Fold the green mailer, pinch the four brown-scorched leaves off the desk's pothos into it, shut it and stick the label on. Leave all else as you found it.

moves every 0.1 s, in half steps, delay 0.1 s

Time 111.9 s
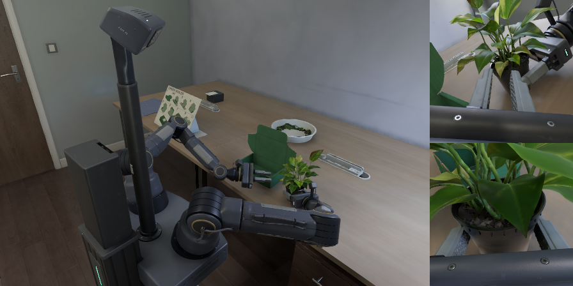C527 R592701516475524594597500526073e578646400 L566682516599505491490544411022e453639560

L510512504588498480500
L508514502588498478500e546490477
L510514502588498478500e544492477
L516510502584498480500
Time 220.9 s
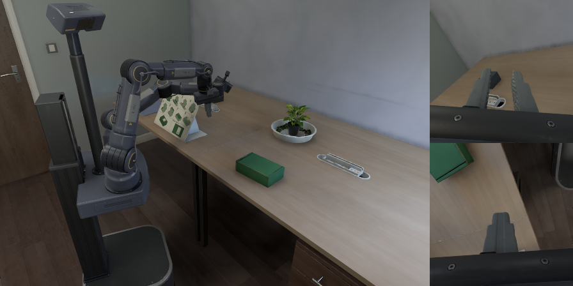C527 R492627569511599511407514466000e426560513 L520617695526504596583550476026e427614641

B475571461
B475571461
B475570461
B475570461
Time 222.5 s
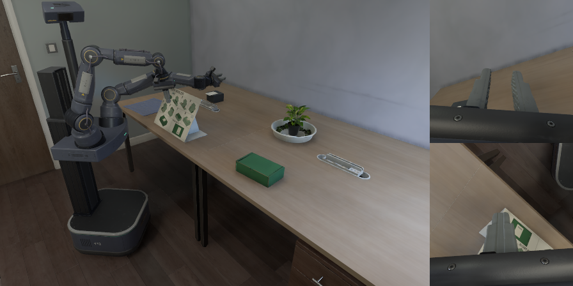C527 R436627620515599505401514510000e353560599 L516617721565504576565550442026e409614713

B483547474
B484543476
B485540477
B486537479
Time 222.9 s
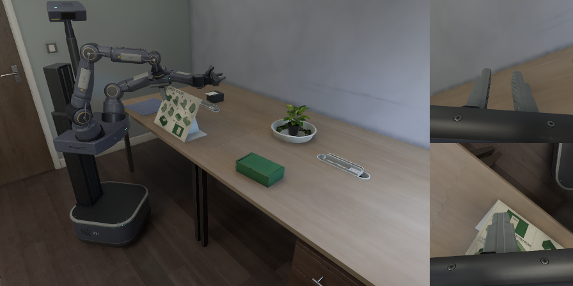C527 R430627630515599504402514517000e344560617 L517617726570504571560550438026e409614726

B487534481
B489529484
B490525486
B492521488
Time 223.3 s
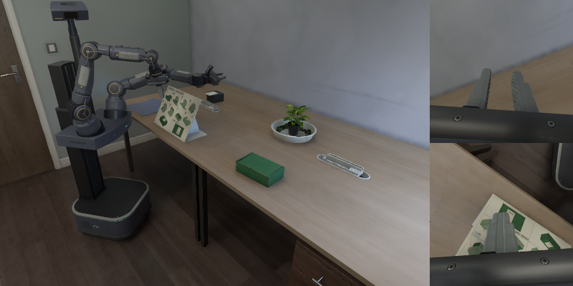C527 R425627639515599503404514523000e338560631 L517617730575504567556550434026e410614736

B494517490
B495514493
B496509495
B498505497
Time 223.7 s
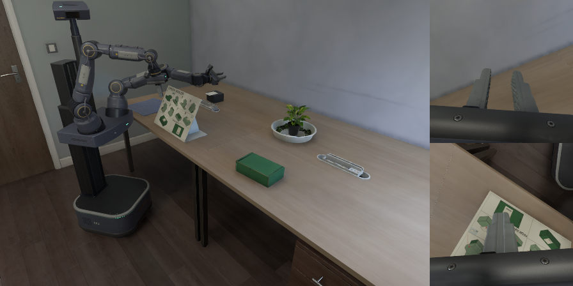C527 R423627643515599503404514525000e336560638 L518617731576504564554550433026e411614741

hold
hold
hold
hold
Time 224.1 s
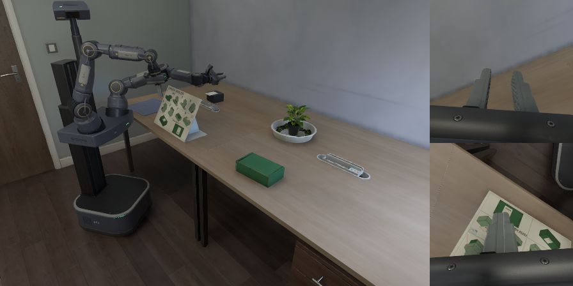C527 R423627644515599503404514526000e336560639 L518617731577504564554550432026e411614742

L489494554510504510500
L482492608520508520500
L473502636524510524500
L470520627524510524500
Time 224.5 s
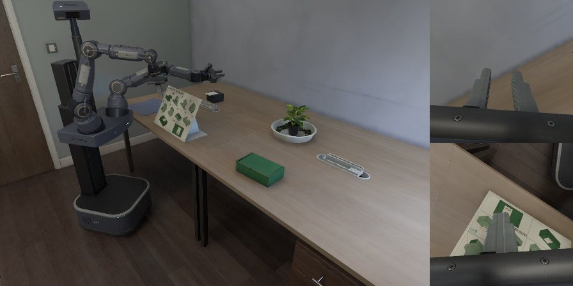C527 R423627644515599503404514526000e336560639 L515617746579505562546561436026e407610753

L466532619522510522500
L462538619522510522500
L458542615524508524500e437482575
L454544611524508524500
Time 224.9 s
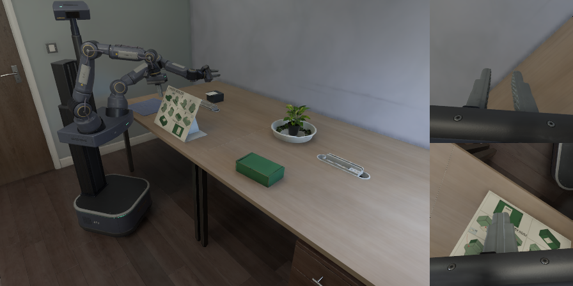C527 R423627644515599503404514526000e336560639 L509623769581509557532576443026e394603774

L450548609522510522500
L446550609522510522500
L444552605522508522500
L442554599522508522500
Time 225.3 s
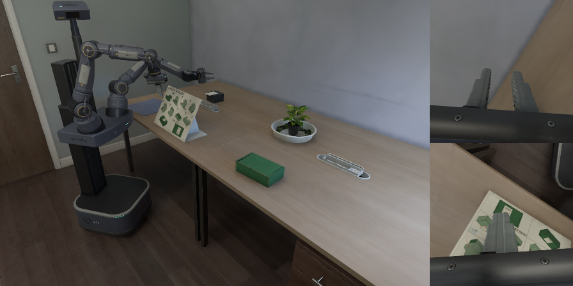C527 R423627644515599503404514526000e336561639 L499634794583514554513589456026e380599786

L438558597522508522500
L436560593520508522503e451504535
L432568591520508522500
L434572585520508520500
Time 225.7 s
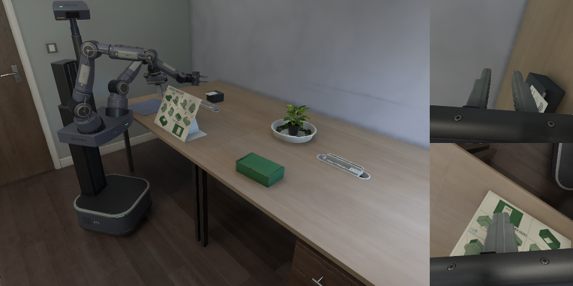C527 R423627644515599503404514526000e336560639 L484649818584521551493596473026e368597794

L435582577520508520500
L439582567518508518500
L461552539
L486514512
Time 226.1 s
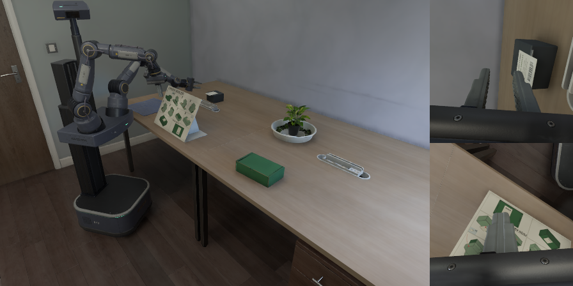C527 R423627644515599503404514526000e336560639 L472665832583526549479597486029e360603801

L498498498500500500500
L498496498
L500502502
L512530520502496500500
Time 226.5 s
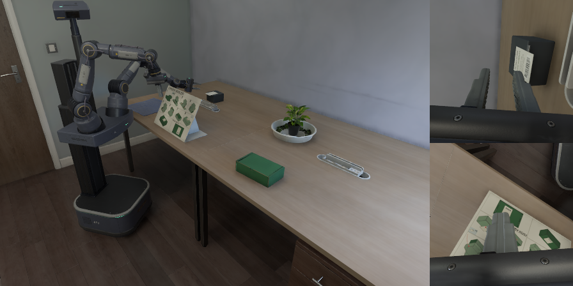C527 R423627644515599503404514526000e336560639 L470667834583526549478597487029e359605802

L523562540502492498500
L529576551502490498500
L529574553500488498500
L539560553500492498500
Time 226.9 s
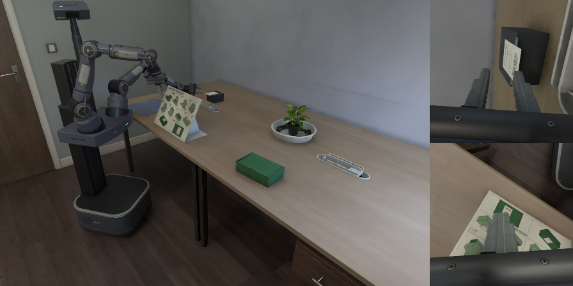C527 R423627644515599503404514526000e336560639 L476681844580525554479597486029e364617805

L549544553502494498500
L547526543502496500500
L537510529
L518496514
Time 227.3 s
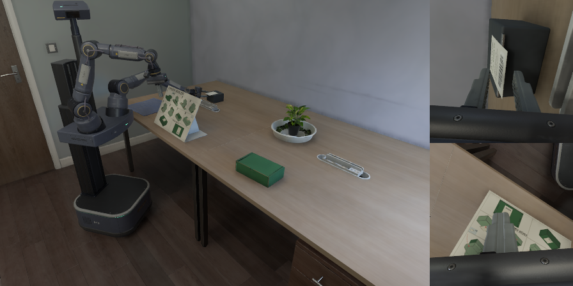C527 R423627644515599503404514526000e336560639 L485690853579524557480597486029e375634802

hold
L498496500
L498496500500500500471
hold
L498496498
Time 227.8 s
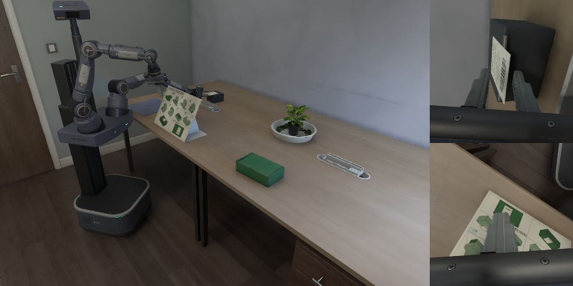C527 R423627644515599503404514526000e336560639 L488690855578524557480597486029e377636801

hold
hold
hold
hold
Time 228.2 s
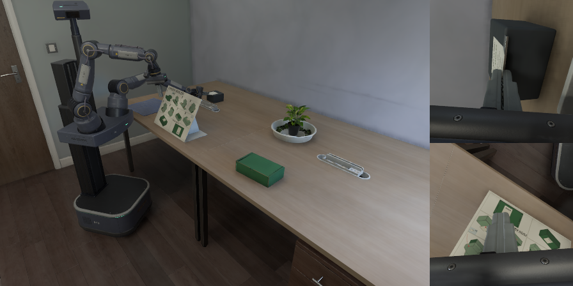C527 R423627644515599503404514526000e336560639 L488690855578524557480597486001e377636801

hold
L488490492
L478476486
L462456475
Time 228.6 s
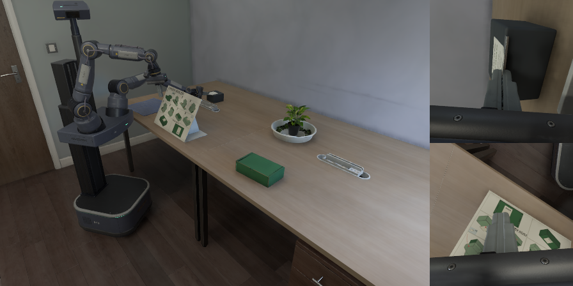C527 R423627644515599503404514526000e336560639 L487690854578524557480597486000e376635801

L453446465
L445438461
L445440461
L464460475
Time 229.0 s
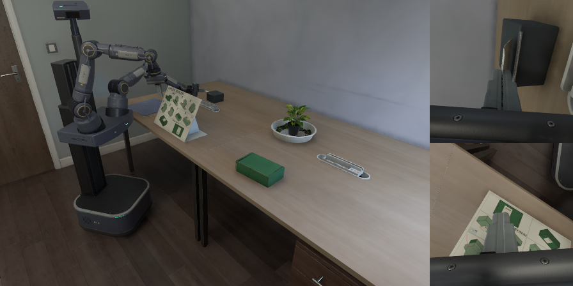C527 R423627644515599503404514526000e336560639 L478679848578524557480597486000e368620803

hold
hold
hold
L498496498
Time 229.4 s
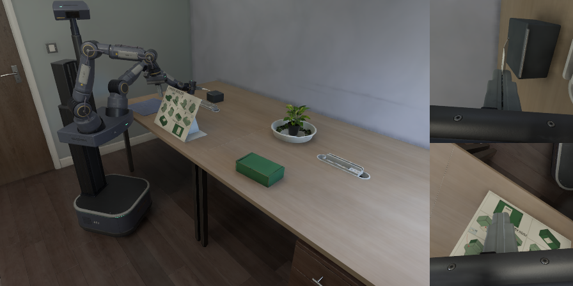C527 R423627644515599503404514526000e336560639 L473675845578524557480597486000e365613803

hold
L498496498
L498494498
hold
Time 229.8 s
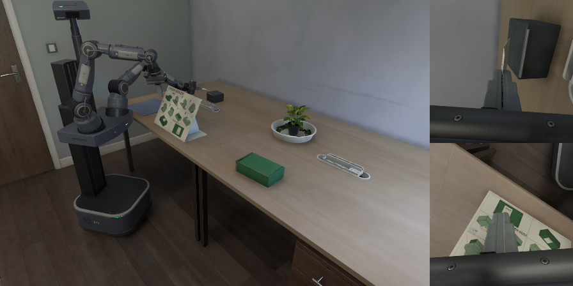C527 R423627644515599503404514526000e336560639 L473675845578524557480597486000e365613803

hold
hold
L493452472500504498500e484464492
L487406444500506498500e472422477
